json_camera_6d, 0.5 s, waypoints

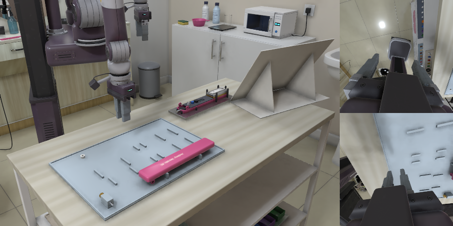R -157 9 1075, 0 90 45, 68 33 -66, 23. L -135 -377 1559, 0 90 43, 34 41 -85, 94. Base. Camera 572, 0 -90 -43
{"right": {"position": [-0.157, 0.009, 1.075], "rotation": [0.737, -0.305, 0.604, 0.676, 0.326, -0.661], "gripper": 0.023}, "left": {"position": [-0.135, -0.377, 1.559], "rotation": [0.941, -0.146, 0.305, 0.338, 0.408, -0.848], "gripper": 0.094}, "base": [0.000, 0.000, 0.000]}

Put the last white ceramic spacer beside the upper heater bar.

{"right": {"position": [-0.260, 0.063, 0.988], "rotation": [0.737, -0.293, 0.609, 0.676, 0.326, -0.661], "gripper": 0.023}, "left": {"position": [-0.136, -0.377, 1.559], "rotation": [0.941, -0.147, 0.305, 0.338, 0.409, -0.848], "gripper": 0.094}, "base": [0.000, 0.000, 0.000]}
